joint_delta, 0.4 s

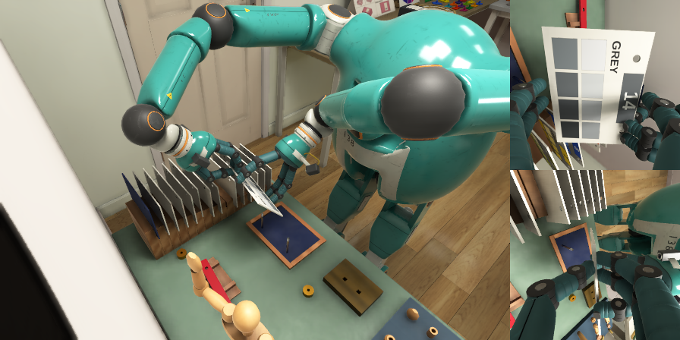R joints 109 43 -102 63 -38 104 46, 449 -140 989, -66 10 -75, -74 12 66, 0, tips 0 -7 144, 12 7 146, -12 7 146. L joints 121 18 -103 122 -136 87 132, 416 -85 953, 78 -13 -62, 61 -10 79, 112, tips 0 65 145, 12 -64 147, -12 -64 147. Torso joints 463. Base. Camera 728 307 1472, -45 -58 -68, -78 62 -1

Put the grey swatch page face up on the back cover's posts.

R502501501501500500501500t500524485i500482490m500482490 L503501496496501493501491t500497500i500505500m500505500
